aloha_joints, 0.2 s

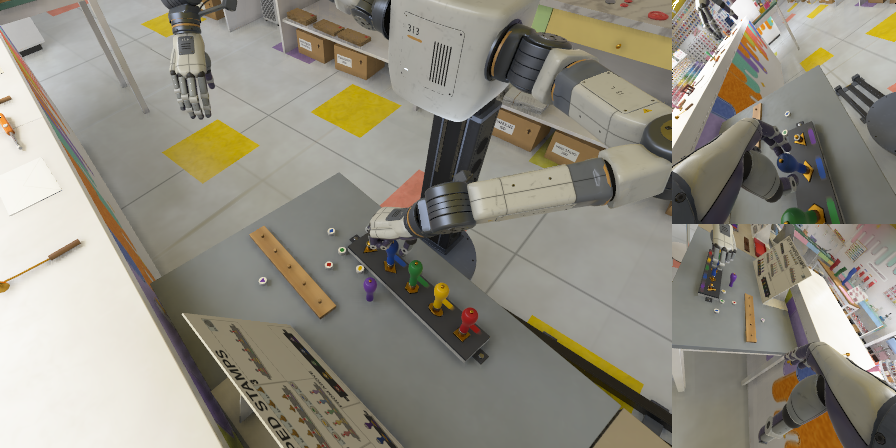R joints -39 117 42 97 129 -55 -32, 540 -318 1113, 0 0 -100, 65 76 0, 96, tips 15 -12 123, 21 106 124, 4 106 125, -13 107 122, -28 104 102. L joints 105 61 -116 108 121 -49 -50, 480 204 961, -1 1 -100, -15 99 1, 33, tips 15 -22 124, 24 -71 126, 7 -71 125, -10 -41 66, -22 -39 59. Torso joints 694. Base. Camera 885 500 1638, -42 -48 -77, -71 70 -5
[1.833, 1.064, -2.019, 1.886, 2.117, -0.854, -0.866, 0.35, 0.015, -0.022, 0.124, 0.024, -0.071, 0.126, 0.007, -0.071, 0.125, -0.010, -0.041, 0.066, -0.022, -0.039, 0.059, -0.673, 2.037, 0.729, 1.697, 2.253, -0.955, -0.558, 1.00, 0.015, -0.012, 0.123, 0.021, 0.106, 0.124, 0.004, 0.106, 0.125, -0.013, 0.107, 0.122, -0.028, 0.104, 0.102, 0.694, 0.000, 0.000, 0.000]

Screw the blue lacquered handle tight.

[1.975, 1.107, -2.185, 2.031, 1.826, -0.647, -0.330, 0.35, 0.015, -0.023, 0.124, 0.024, -0.071, 0.126, 0.007, -0.071, 0.125, -0.010, -0.041, 0.067, -0.021, -0.039, 0.058, -0.674, 2.038, 0.728, 1.697, 2.252, -0.954, -0.557, 1.00, 0.015, -0.012, 0.123, 0.021, 0.106, 0.124, 0.004, 0.106, 0.125, -0.013, 0.107, 0.122, -0.028, 0.104, 0.102, 0.695, 0.000, 0.000, 0.000]
